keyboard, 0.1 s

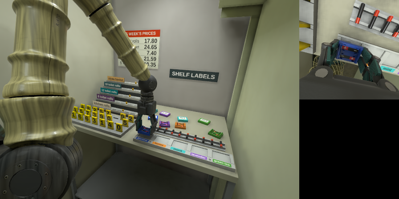R -4 350 619, 0 100 0, 92 0 -39, 65. Camera 1249, 1 30 95, 100 -4 0

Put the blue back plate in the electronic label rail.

> d1 f2 x10
